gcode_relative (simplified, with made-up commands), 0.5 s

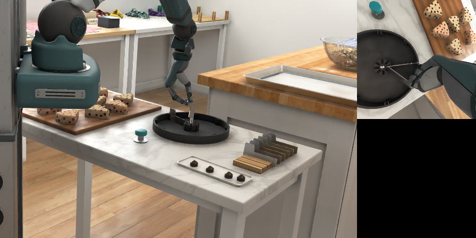R 471 331 76, 56 -23 -80, -74 30 -60, 0, tips 15 41 124, 24 54 125, 6 53 124. Base. Camera 56 -1306 534, 22 93 -30, 98 -21 8

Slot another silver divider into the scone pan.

G91 G1 X0.4 Y0.7 Z-13.7 A0.0 B0.0 C3.5 S0.0
